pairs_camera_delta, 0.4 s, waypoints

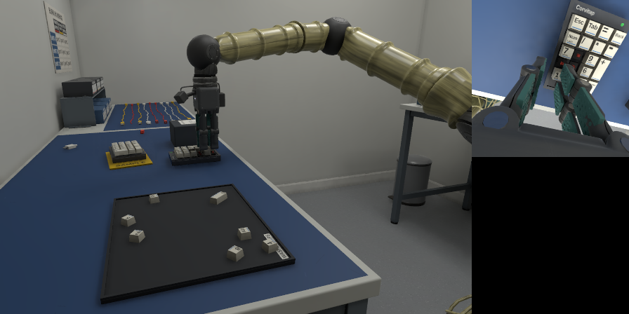R -78 -43 876, 1 96 29, -30 -27 92, 24. Camera 1129, -1 -96 -28

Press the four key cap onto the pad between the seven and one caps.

position x=+38 y=+27 z=-127 rotation rx=+0.1 ry=-3.6 rz=-1.0
